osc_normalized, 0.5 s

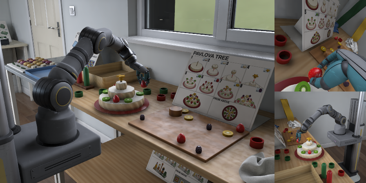R 593 128 117, 17 3 -99, 21 -98 0, 13, tips 13 22 105, 13 58 105, 5 38 53. Base. Camera -300 -832 515, 63 71 -32, 75 -66 -1

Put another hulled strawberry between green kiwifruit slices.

[0.033, 0.337, -0.235, -0.001, 0.005, 0.157, 1.00, 0.000, 0.000, 0.000, 0.000, 0.000, 0.000, 0.000, 0.000, 0.000, 0.000, 0.000, 0.000]
